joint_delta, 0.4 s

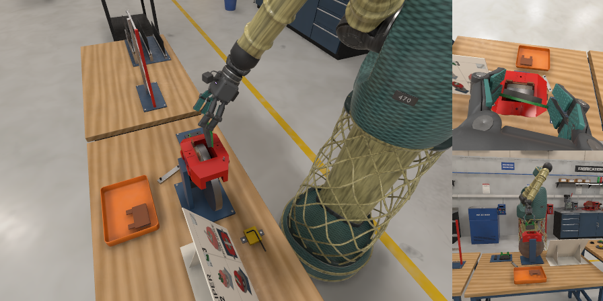R joints 139 -14 -36 140 -41 38 -113, 571 -449 434, 54 -24 -80, -53 -84 -10, 88. Torso joints 802. Base. Camera 986 34 944, -51 -47 -72, -68 73 1

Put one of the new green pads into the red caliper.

R496507542502567491348490 T499 B500500500
